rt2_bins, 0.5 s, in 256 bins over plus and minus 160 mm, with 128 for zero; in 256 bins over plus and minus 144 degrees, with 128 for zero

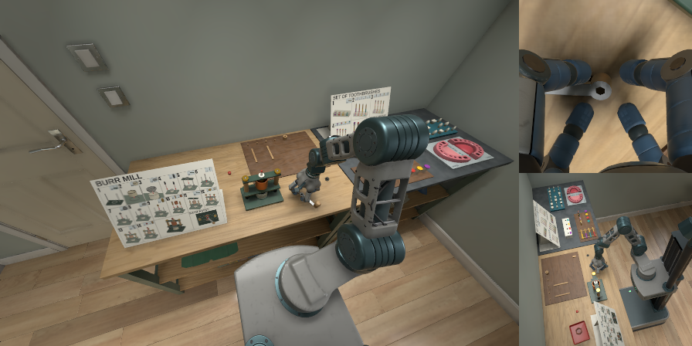R 418 -181 851, 8 6 -99, 97 -24 7, 43, tips 0 -31 157, 31 0 157, 0 31 157, -31 0 157. Base. Head -15 50. Camera 15 143 1562, 62 -17 -77, -26 -97 0

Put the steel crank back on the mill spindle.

0 128 128 123 128 128 128 220 128 131 128 124 128 127 128 124 127 132 128 127 128 128 128 128 128
